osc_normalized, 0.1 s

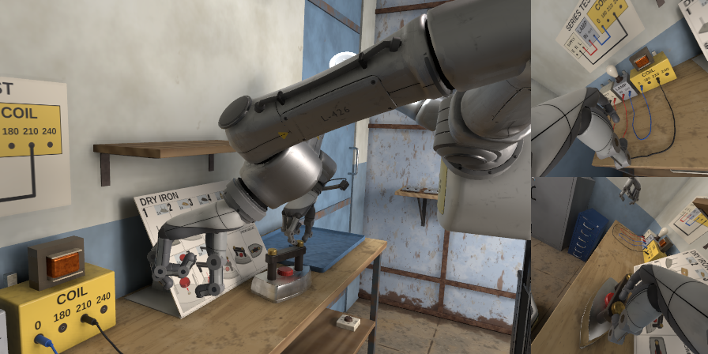R 477 -27 121, 1 -1 -100, 31 95 0, 17, tips 16 28 122, 18 74 123, 7 47 80, -11 44 71. L 455 551 210, 13 11 -99, -94 -29 -16, 19, tips 16 -26 122, 17 -75 123, 6 -47 80, -11 -43 71. Base. Camera 138 998 448, 40 -91 -13, -91 -40 3

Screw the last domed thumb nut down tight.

[-0.003, 0.007, -0.005, -0.002, -0.006, 0.182, 0.68, 0.000, 0.000, 0.000, 0.000, 0.000, 0.000, 0.000, 0.000, 0.000, 0.000, 0.000, 0.000, 0.000, 0.005, -0.002, 0.000, 0.000, 0.000, 0.63, 0.000, 0.000, 0.000, 0.000, 0.000, 0.000, 0.000, 0.000, 0.000, 0.000, 0.000, 0.000, 0.000, 0.000, 0.000]
